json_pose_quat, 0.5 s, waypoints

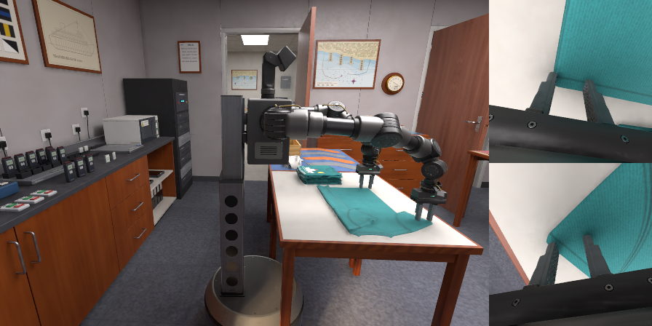R 683 -258 21, 0 0 -100, -100 4 0, 35. L 609 100 21, 0 0 -100, -100 4 0, 37. Base. Camera -44 -1188 509, -1 96 -27, 100 1 0
{"right": {"position": [0.683, -0.258, 0.021], "rotation": [0.002, -0.692, 0.722, -0.002], "gripper": 0.035}, "left": {"position": [0.609, 0.100, 0.021], "rotation": [0.001, -0.692, 0.722, 0.001], "gripper": 0.037}, "base": [0.000, 0.000, 0.000]}

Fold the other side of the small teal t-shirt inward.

{"right": {"position": [0.683, -0.258, 0.013], "rotation": [-0.002, -0.691, 0.723, 0.004]}, "left": {"position": [0.607, 0.099, 0.013], "rotation": [-0.003, -0.690, 0.724, 0.001], "gripper": 0.034}}
